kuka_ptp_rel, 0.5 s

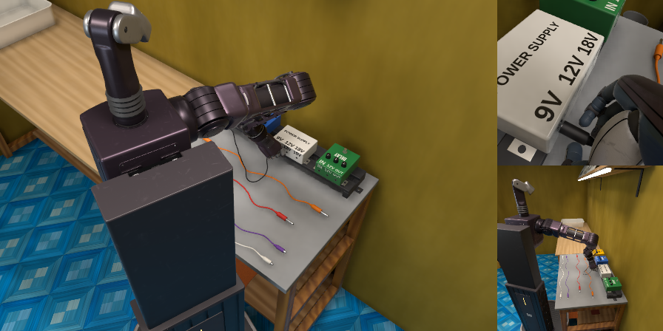R joints 28 76 -78 95 -131 73 27, 268 -495 52, 35 -31 -88, -91 -35 -24, 10, tips 14 24 90, 15 56 91, 6 36 61, -8 33 52, -18 33 48. Torso joints 801. Base. Camera -618 124 1136, 59 -34 -73, -50 -87 0

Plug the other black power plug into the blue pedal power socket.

PTP_REL {A1 3.32, A2 0.08, A3 0.99, A4 10.33, A5 -9.03, A6 5.97, A7 -2.60}
GRIP(9.9)
SET_ring({ring_x 0.1, ring_y 0.3, ring_z 2.1})
SET_little({little_x 0.3, little_y -0.2, little_z 1.6})
